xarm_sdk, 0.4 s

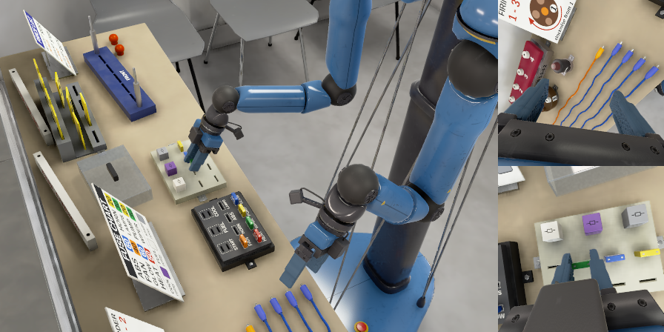R 476 -287 58, 49 -1 -87, -1 -100 0, 28. L 459 271 255, 50 7 -87, -81 -33 -49, 94. Base. Camera 846 779 1216, -32 -61 -72, -89 45 1
right.set_servo_cartesian([475.7, -287.1, 57.5, 179.9, -29.2, -0.4])
right.set_gripper_position(251)
left.set_servo_cartesian([459.1, 270.6, 255.5, -150.5, -6.2, -71.4])
left.set_gripper_position(850)
base.move(0.0, 0.0, 0.0)

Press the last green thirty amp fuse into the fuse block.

right.set_servo_cartesian([471.8, -236.7, 108.6, 179.8, -29.1, -0.4])
right.set_gripper_position(179)
left.set_servo_cartesian([458.9, 270.7, 255.5, -150.5, -6.2, -71.4])
base.move(-0.1, 0.0, 0.0)
